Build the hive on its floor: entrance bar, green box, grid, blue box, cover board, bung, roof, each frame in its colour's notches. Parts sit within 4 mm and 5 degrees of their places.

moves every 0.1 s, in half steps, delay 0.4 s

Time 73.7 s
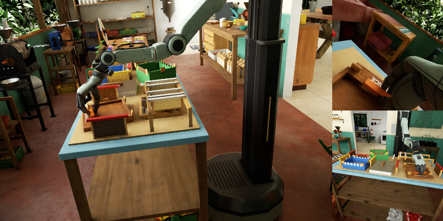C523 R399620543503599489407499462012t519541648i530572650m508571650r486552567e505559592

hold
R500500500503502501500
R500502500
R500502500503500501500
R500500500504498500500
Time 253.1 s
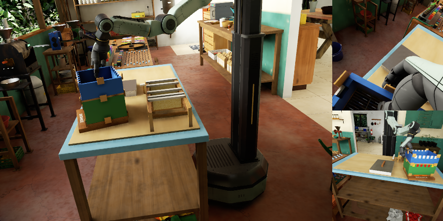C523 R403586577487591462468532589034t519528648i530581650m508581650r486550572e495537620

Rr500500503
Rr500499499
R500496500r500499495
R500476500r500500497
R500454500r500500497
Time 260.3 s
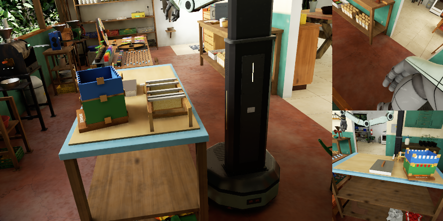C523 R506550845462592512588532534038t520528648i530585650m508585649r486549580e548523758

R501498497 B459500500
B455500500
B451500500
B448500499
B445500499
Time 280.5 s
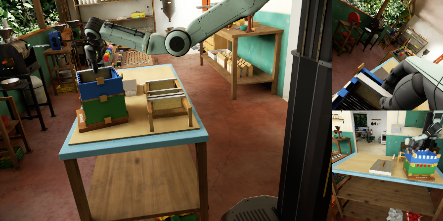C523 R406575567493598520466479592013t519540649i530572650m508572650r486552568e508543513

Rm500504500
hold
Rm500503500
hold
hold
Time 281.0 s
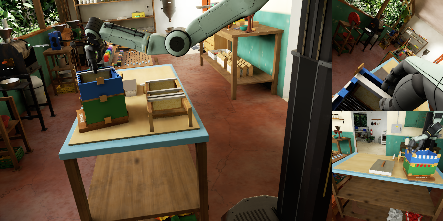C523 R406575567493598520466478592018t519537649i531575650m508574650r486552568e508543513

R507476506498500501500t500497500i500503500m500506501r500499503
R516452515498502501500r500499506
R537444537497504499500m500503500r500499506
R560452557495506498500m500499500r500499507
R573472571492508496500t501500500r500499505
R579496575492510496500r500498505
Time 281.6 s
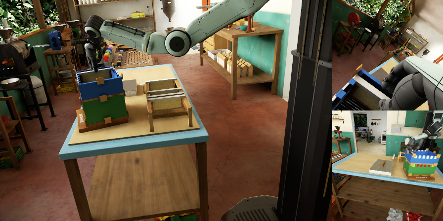C523 R407572568492598520466479592026t519534649i531578650m508580650r486551569e508543513

R578522571492510496500
R573538564492508496500
R569552560492508496500
R569562558495508498500
R569566558495508498500
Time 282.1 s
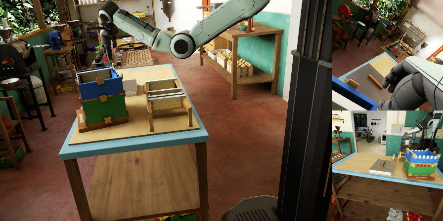C523 R425565585495599515473484595028t519533649i531580650m508580650r486549579e513548522

R570566555495508498500
R570564555495508498500
R569564553493506498500
R571564552493506498500
R570566551495508498500
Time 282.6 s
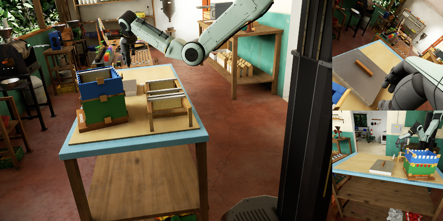C523 R444580601498600509479491597028t520533649i531580650m508580650r486548579e525558530

R567564548496508500500
R561560543496506500500
R549548533496506500500
R534532522
R517516511
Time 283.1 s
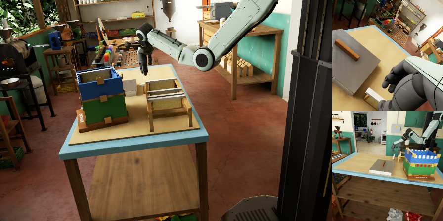C523 R463598615500600503486497599028t520533649i531580650m508580650r486548579e538567535

hold
hold
hold
R499516498500502500500
R499532498
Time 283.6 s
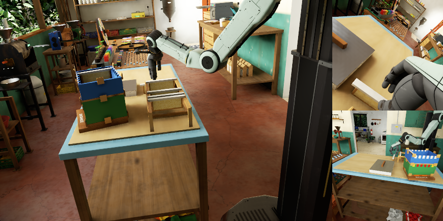C523 R473608622500600500489500599028t520533649i531580650m508580650r486548580e545570538

R499538498
R500532500
R500518500
hold
hold
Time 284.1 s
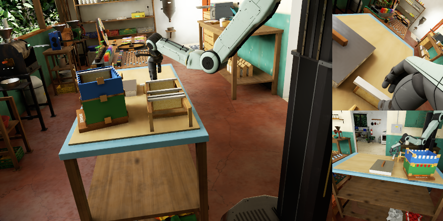C523 R473612621500600500490500599028t520533649i531580650m508580650r486548580e545571537

Rt500502500i500498500m500498500
Rt500505500i500495500m500494500
Rt500505500i500495500
Rt500505500i500495500m500494500
Rt500504500i500495500m500494500
Rt500504500i500495500m500494500
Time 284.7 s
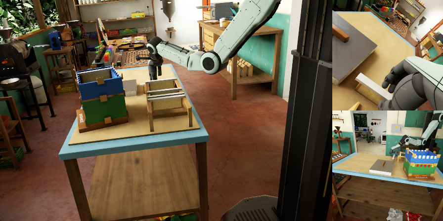C523 R473616621500600500490500599027t520533649i531579650m508580650r486548580e545571537

Rt500499500m500500499
Rt500506498i500498499m500498498
Rt501511497i499497499m500496498r500500497
Rt501514496i499496498m500494498r500500496
Ri499495498
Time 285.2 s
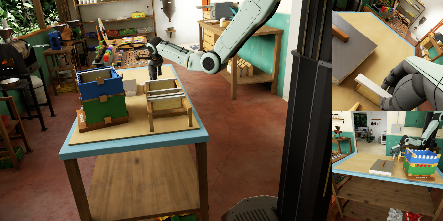C523 R473616621500600500490500599015t520538649i531572650m508572651r486548580e545571537

Ri499494498m499493498r500500497
Rr500500497
Rr500500497
Rr500501497
R500496500t501514496i499493498m500493497r500501497
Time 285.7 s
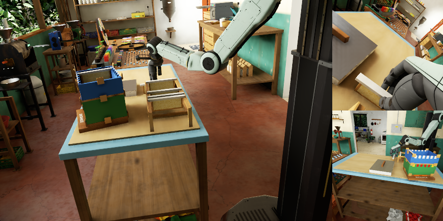C523 R473616621500600500490500599013t520540649i531572650m509572650r487548576e545571537

R500476500t501516495i499492497m500492496r500501497
R497454499t501517495m500491496r500501497
R488436490
R473426478499498498500r500501498
R460420466499496498500
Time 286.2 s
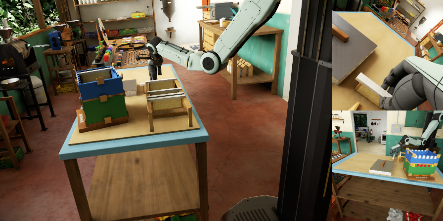C523 R473615621500600500490500599013t520539649i531572650m508571650r486549571e545571537

R450418459500494500500
R448416458500494500500
R448416458500494500500
R447418456499494498500
R449418455499496498500
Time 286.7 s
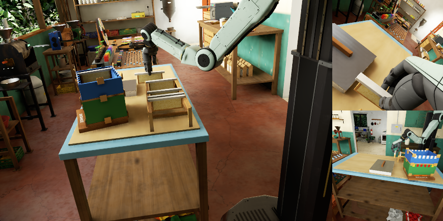C523 R466596616500600500488500599013t520539649i531571650m509571650r486551568e540567537

R449418455500496500500
R449418455498494501500
R451416454498494501500
R450420452500494500500
R441438445500494500500
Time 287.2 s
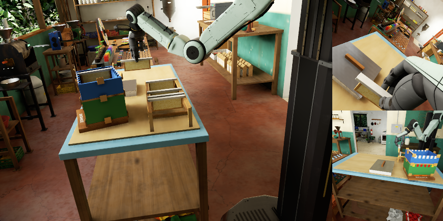C523 R452573604500600501483500599013t520539649i531571650m509571650r486551568e528558536

R433456435500492500500
R428472429500492500500
R425486425500492500500
R426496423500492500500
R429504424498492501500
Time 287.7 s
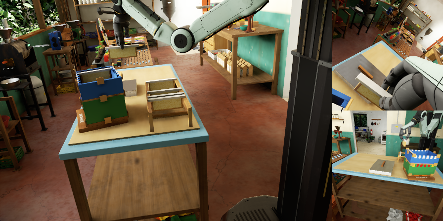C523 R437554590500600500477500597013t520539649i531571650m509571650r486551568e515544532

R435522428499492503500
R445536437501494502500
R459536453501496502500
R474526469501496502500
R488516485
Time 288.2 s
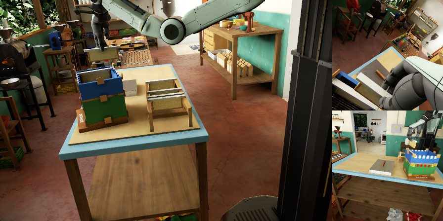C523 R419551571501600500471500596013t520539649i531571650m509571650r486551568e504533522

hold
hold
hold
R499512503499500498500
R500528504500500496500
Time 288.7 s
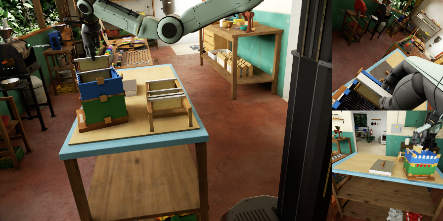C523 R408559560500600501467500594013t520539649i531571650m509571650r486551568e502531515

R499544503503500497500
R500554500504500499500
R501548497504500500500
R501532497505500502500t502518494i499493498r500501500
R502516499
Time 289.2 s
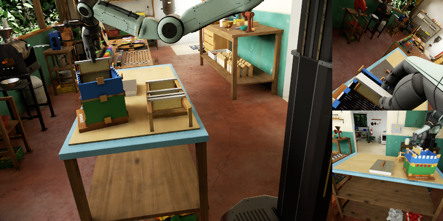C523 R408563561502600501467500594013t520539649i531571650m509571650r486551568e502531516

hold
hold
hold
R500500500500498500500
R500502500500496500500
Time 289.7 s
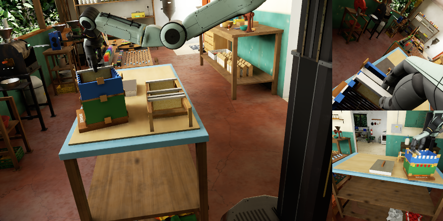C523 R409573560502600504467497594012t520540648i531572650m509571650r486551567e504536514

R500504500499496503500
R500504500499496503500
R500510500
R499512498t501513496i499494498m499493497
R501508497t500504499i500498499m500498499
Rt500499500i500501500m500501500
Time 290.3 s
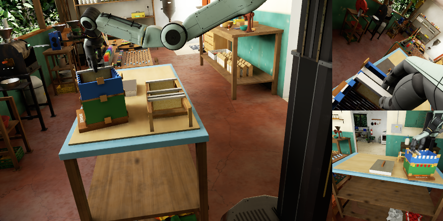C523 R409573561501600504465497594012t520540648i531572650m509571650r486552567e505538514

hold
Ri500501500m500501500
Rt500500499i500501500m500501500
Rt500498500i500503500m500503500
Rt500497500i500503500m500504500
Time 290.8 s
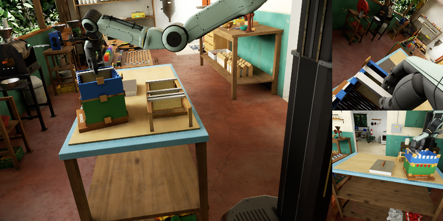C523 R409575560500600504464497593015t520538649i531572650m509572650r486552567e505539514

Rm500504500
Rt500499500i500502500m500504500
Rt500501500
Ri500502500m500503501
hold
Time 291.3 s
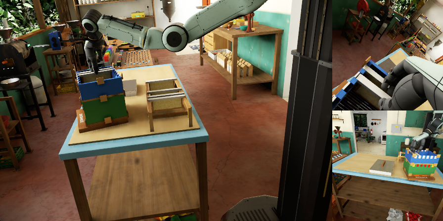C523 R409575560500600504464497593019t520536648i531575650m509574650r486552567e505539514

hold
R499498503
R499488503i500501501e498484501
R499472503e500468500
R501456502m501502502e500458500
R502448499i500499500m500501500r500498505e498454501
R501446497m500499499r500497507e498454501
R499450498t499500500r500497508e498454501
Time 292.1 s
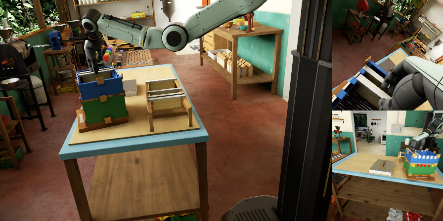C523 R409574560501600504464497593021t520536649i531577650m508576650r486552567e505538514

R499458498r500499507e500456500
R500456500r500500505e500456500
R500456500e500456500
R500456500e500456500
R500458500r500500501e500456500
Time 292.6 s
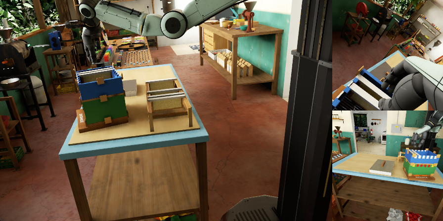C523 R409560560500600504464497593022t520536649i531577650m509578650r486548574e505525514

R500464500e500458500
R500476500e502466499
hold
hold
R500500500
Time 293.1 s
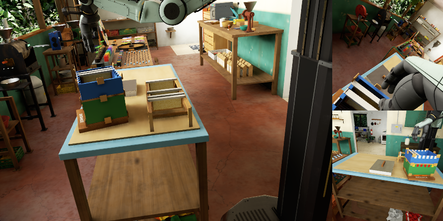C523 R409548560500600504464497593022t520536649i531577650m509577650r486548579e505513514

hold
hold
R523512500500502500500t500498500i500501499m499501500
R549530501500504500500t500497500i500503499m499502500
R572548503500508500500t500497500
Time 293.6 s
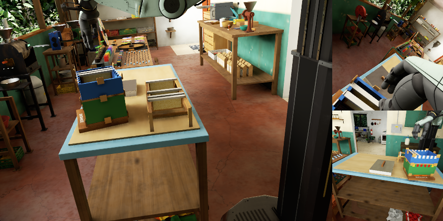C523 R409546560501600504464497593022t520536649i531577650m509577650r486548580e505509514

R587556504497510499500
R592560502497508499500
R592560502499508498500
R592562502499510498500
R592562500497510499500
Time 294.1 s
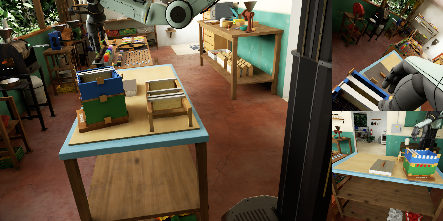C523 R418551561500600504467497594026t519533649i531579649m508579650r486548580e512520514

R592562500497510499500
R592562500499510498500
R593562497499510498500
R592562495499508498500
R590560496499508498500
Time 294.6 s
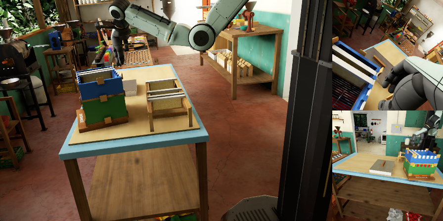C523 R443568561500600502475498597028t519533649i531580649m508579650r486548580e533542511

R590560494498510501500
R586558496498510501500
R581556495499508498500
R564542495499506498500
R541528495500504500500
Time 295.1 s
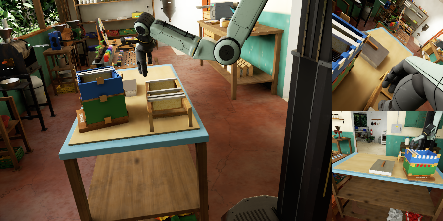C523 R468585560500600501483499599028t519533649i531580649m508579650r486548580e555555507

R518514497
R506506500499502498500
hold
hold
R498516501
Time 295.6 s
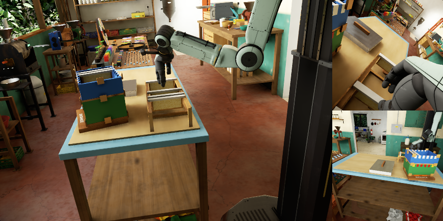C523 R486597559500600500490500599028t519533649i531580649m508579650r486548580e574561502

R498532501
R498538501
R500532500
R500518500
hold
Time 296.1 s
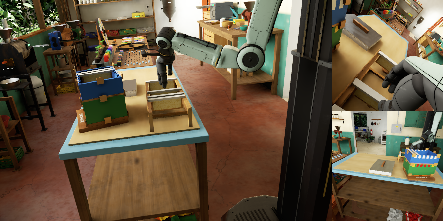C523 R488599559500600500491500600028t519533649i531580649m508579650r486548580e574561502

hold
Rt500502500m500498500
Rt500505500i500497500m500495500
Rt500505500
Rt500505500i500497500m500495500
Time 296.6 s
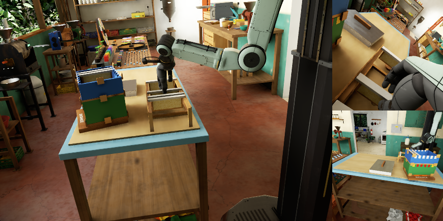C523 R488606559500600500491500600028t519533649i531580649m508579650r486548580e575561502

Rt500504500i500496500m500495500
Rt500504500m500495500
Rt500499500i500496501m501500500
Ri500496500m500501499
Ri500495500
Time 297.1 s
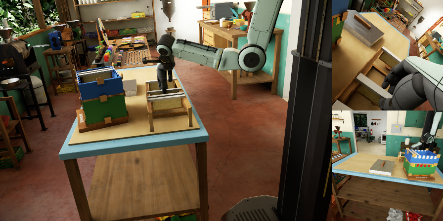C523 R488606559500600500491500600018t520538649i531577649m508574650r486548580e575561502

Rt500503499i500499499m500498499
Rt501508498i499498499m500496499r500500499
Rt501512497i499497499m500494499r500500496
Rt501513496i499495498m500494498
Rt501512497i499494498r500500496
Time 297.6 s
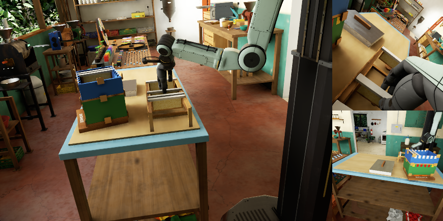C523 R488606559500600500491500600017t519537649i531572650m508573650r486548580e575561502

Rr500500497
Rr500500497
Rr500501497
R500498500t501513496i499493498m499494497r500501497
R500488500t501516495i499492498m499492497r500501497
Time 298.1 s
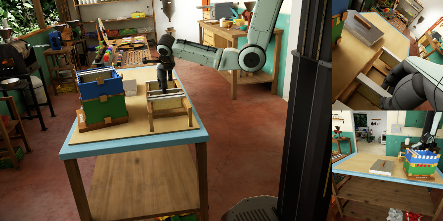C523 R488606559500600500491500600013t520540648i531572650m509572650r486548576e575561502

R500474500r500501497
R500468500r500501497
R500466500r500501498
R500466500
R500464500
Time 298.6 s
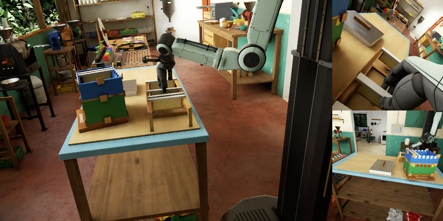C523 R488604559500600500491500600013t520540648i531572650m508572650r486550570e575561502

R500462500
R496458500
R480444499500498500500
R463428499500496500500
R444418499500494500500
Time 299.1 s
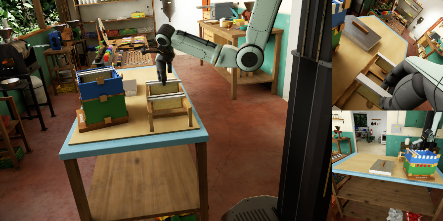C523 R488595559500600500491500600013t520540648i531572650m508572650r486551568e573561502

R434416499500494500500
R429416499500494500500
R428416497500494500500
R428418497500494500500
R426424496500492500500
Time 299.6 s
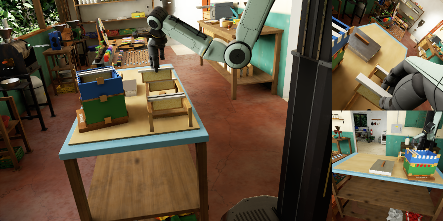C523 R478576559500600500487500599013t520540648i531572650m508572650r486551568e563558505

R412450494500490500500
R398476491500490500500
R391492489501490502500
R391500489499490503500m499491496r500501499
R393502489499490503500
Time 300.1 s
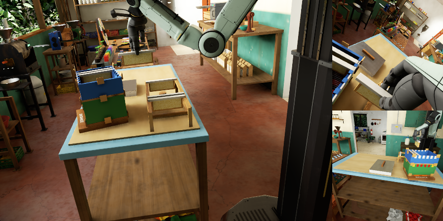C523 R458555558500600500481500598013t520540648i531572650m508572650r486551568e539547510

R396502485501490502500
R405504484501490504500
R414506487501492504500
R436516490500494504500
R465530492
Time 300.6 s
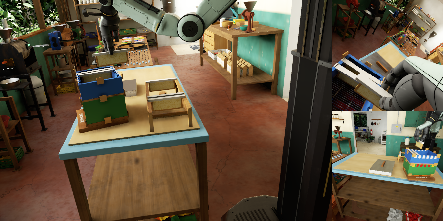C523 R429553555501600500472501596013t520540648i531572650m508571650r486552567e520531511

R489532498501498502500
R498516501
hold
hold
R498516501
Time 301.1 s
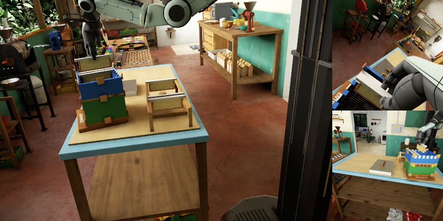C523 R411558552501600500467500594013t520540648i531572650m508571650r486552567e509516511

R499532503500498500500
R501548502503498501500
R502556499505498502500
R501548497508498504500
R501534497508500504500
